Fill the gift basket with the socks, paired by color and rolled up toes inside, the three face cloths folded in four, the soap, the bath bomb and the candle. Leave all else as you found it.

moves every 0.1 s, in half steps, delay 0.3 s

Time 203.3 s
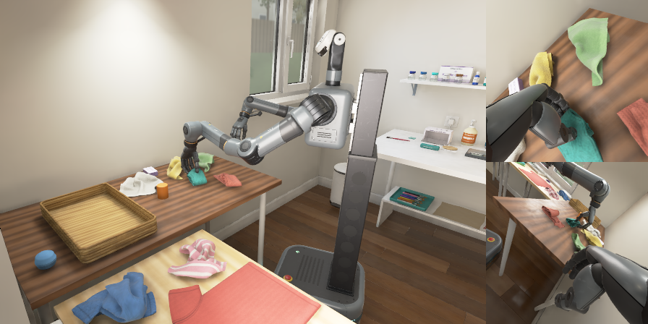C521 R498637700500600500443500418040t517518624i526576624m506575625r485575621e593598698 L441651602525593472562463431025t516474623i525433625m506433625r486433621e509603539

L495496502524500522500
L497498501514500514500
hold
hold
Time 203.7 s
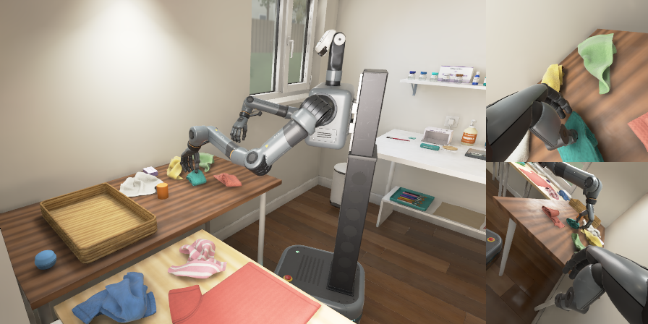C521 R498637700500600500443500418040t517518624i526576624m506575625r485575621e593598698 L439650604507599492567489427032t516478623i526429625m506429625r485429621e516611530

L500500500
hold
hold
L500492500507500505500t500502500i500499500m500498500r500498500
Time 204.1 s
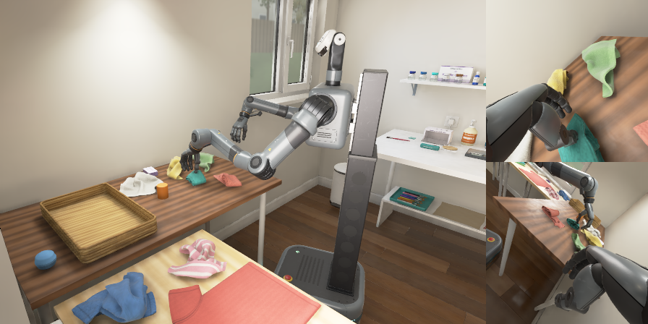C521 R498637700500600500443500418040t517518624i526576624m506575625r485575621e593598698 L439650604501600498567498426034t516478623i526427625m506428625r485427621e519613527

L500482500512500509500i500498500
L501474498513500510500t500506500i500495500m500495500r500495500
L503470497512500509500t501502500i500498500m500498500r500498500
L511466487510500508500t501507500i501494500m500494500r499494500
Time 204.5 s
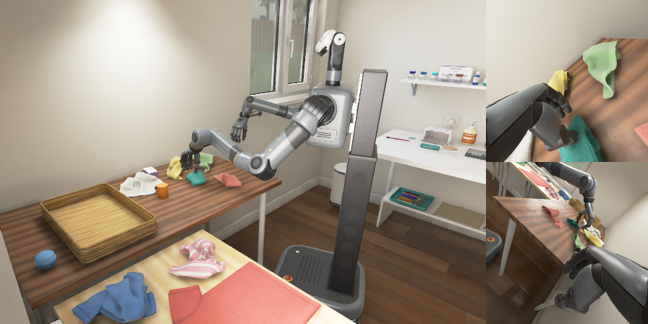C521 R498637700500600500443500418040t517518624i526576624m506575625r485575621e593598698 L439648605498600503567503426037t516480623i526427625m506426625r485426621e520614526

L523466475506500507500t500502500i500498500m500498500r500498500
L537474461506500507500t500507500i501493500m500493500r499493500
L542484454507500505500t500511500i501490500m500490499r499490500
L528492468t500515500i501485500m500485500r499485500
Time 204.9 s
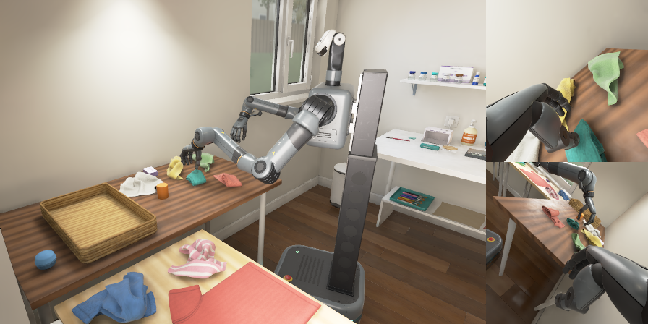C521 R498637700500600500443500418040t517518624i526576624m506575625r485575621e593598698 L440642603492599509567512427046t517484623i526422625m506422625r485422621e523615522

L508498490502502501500t500512500
Lm500493500
L499502502
L506498500t500503500i500498500m500498500r500498500
